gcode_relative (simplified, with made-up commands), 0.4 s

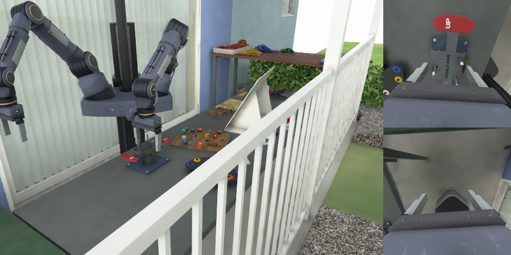R 480 -422 130, 0 0 -100, -69 -73 0, 103. L 570 72 87, 0 0 -100, -72 -70 0, 94. Base. Camera 1619 34 597, -90 18 -39, 20 98 0

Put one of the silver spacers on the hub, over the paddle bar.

T2 G91 G1 X-11.3 Y14.7 Z54.8 A0.1 B0.0 C-2.0 S54.0
